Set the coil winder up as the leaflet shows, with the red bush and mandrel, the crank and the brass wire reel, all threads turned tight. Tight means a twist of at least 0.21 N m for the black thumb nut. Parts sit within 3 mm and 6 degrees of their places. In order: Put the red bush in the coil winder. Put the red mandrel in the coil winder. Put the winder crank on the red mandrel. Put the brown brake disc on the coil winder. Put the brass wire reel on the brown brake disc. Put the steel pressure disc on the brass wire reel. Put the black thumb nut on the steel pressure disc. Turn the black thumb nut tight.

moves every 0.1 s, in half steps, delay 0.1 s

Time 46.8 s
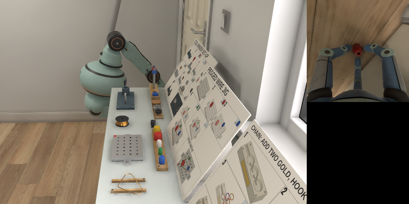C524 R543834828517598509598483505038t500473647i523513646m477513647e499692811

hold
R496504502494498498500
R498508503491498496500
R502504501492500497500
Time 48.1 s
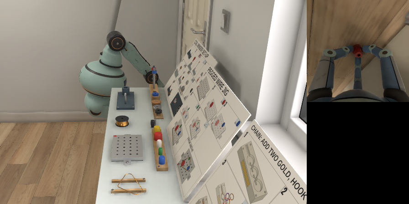C524 R543835828518598504598482506027t500479647i519511646m481511647e497694813

Rt500505500i496498500m504498500
Rt500505500i496497500m505498500
Rt500505500i496497500m505498500
Rt500504498i494497497m506496497
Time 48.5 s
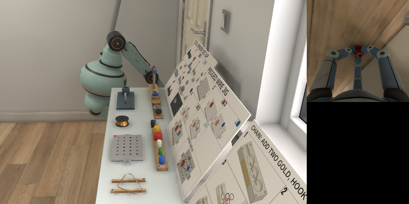C524 R543835828518598504598482506018t500484647i515509647m485509647e497694813

Rt500508495i488493493m512493492
Rt500512493i483490489m517489488
Rm517491490
Ri485492491
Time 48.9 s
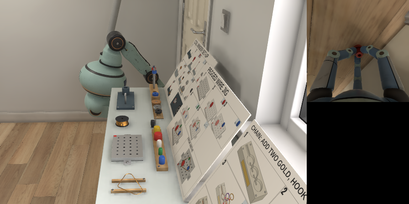C524 R543835828518598504598482506014t500488645i514507646m485508647e497694813

hold
hold
hold
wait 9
R498492499502500501500
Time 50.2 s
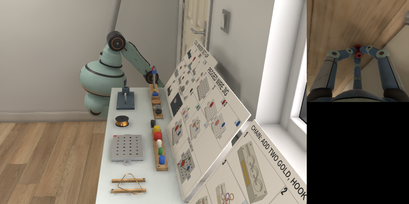C524 R543835828518598504598482506013t500488645i514507645m485507647e497694813

R497482498504500500500
R499478497
R497482498504500500500
R494484501504500500500
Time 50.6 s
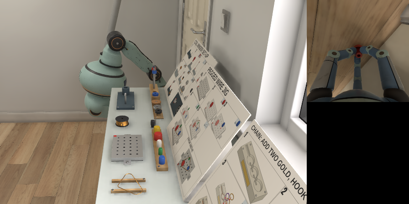C524 R542831828518598506598482506013t500488645i513507645m485507647e502689813

R494486501504500500500
R496480500504500498500
R494470498503500492500
R492456497499502490500
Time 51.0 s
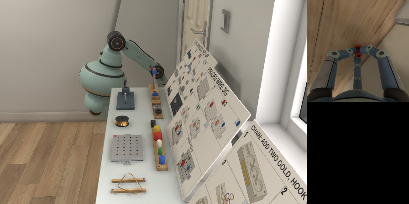C524 R542827828518598511598481505012t500488645i513507645m485507646e507684813

R490442493m515494492
R492430495
R491422496502500501500
R488410497
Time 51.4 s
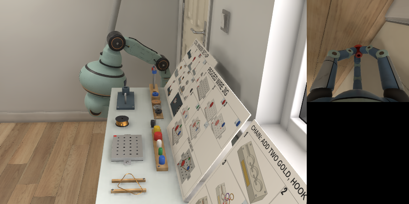C524 R540814827523597509597477505012t500488645i513506645m486506646e516669815

R486398496
R486392496
R486390496
R488390497
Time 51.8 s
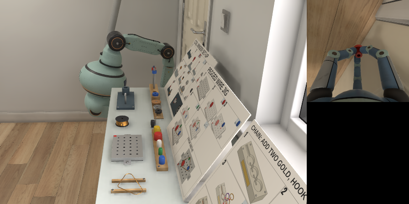C524 R536792826523597510597477505012t500488645i513506645m486506646e524647817

R491388496
R492390497502500501500
R496390500
R497390501500500500500
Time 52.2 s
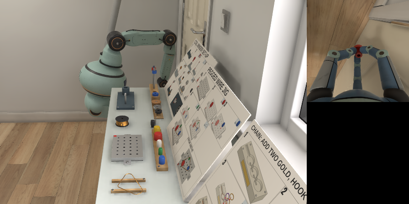C524 R534768825523597511597476504012t500488645i513506645m486506646e527623817

R498388499500500500500
R498390499
R500386500
R499390502502500501500
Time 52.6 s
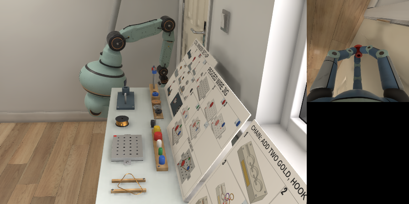C524 R533743825524597511597476504012t500488645i513506645m486506646e524599815

R502388501
R502388501t500510494i486492492m514495492
R500386500
R500386500
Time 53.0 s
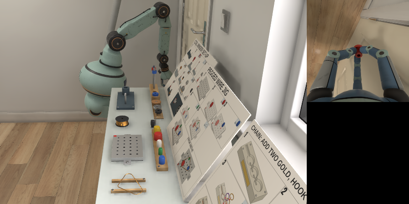C524 R533719825524596512597476504012t500488645i514506645m486506646e513575812

R500390500
R502398501500500500500
R502416501
R502426501502500501500
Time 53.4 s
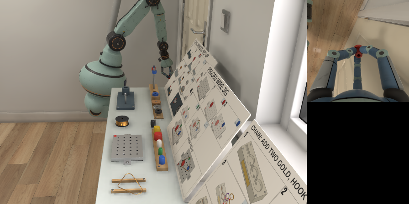C524 R533696825524596512597475504012t500488645i514506645m487506645e496554806

R500420500
R498402499500500500500m513495493
R497390498
R497388498500500500500
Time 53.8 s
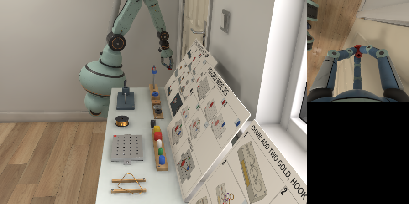C524 R532676825524596513597475504012t500488645i514506645m487506645e480542801

R495386497502500497500
R492388497504500491500
R489392498506500487500
R488396497507500485500
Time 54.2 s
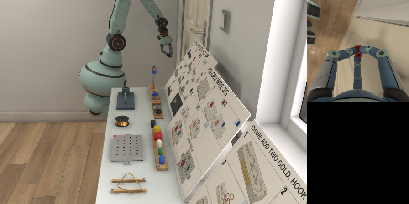C524 R531652824529595515595470503012t500488645i514506645m487506645e457533793

R489408495505500484500
R491420496504500486500
R491432496505500489500
R492444497504500491500
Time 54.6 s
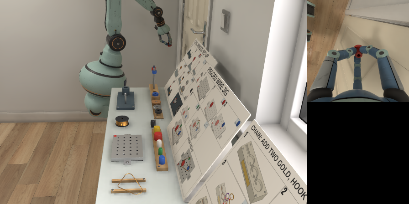C524 R529632823539590518592460502012t500488645i514506645m487506645e436531786

R494456498503500492500t501511494m513496494
R494470498503500495500
R498482499
hold
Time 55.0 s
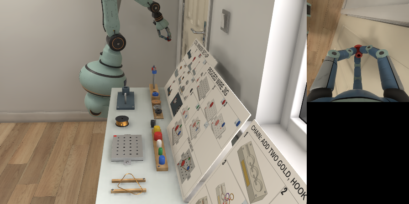C524 R527624823544588521589455501012t500488645i514506645m487507646e427532782

hold
hold
R500496500
R497488501e497490498
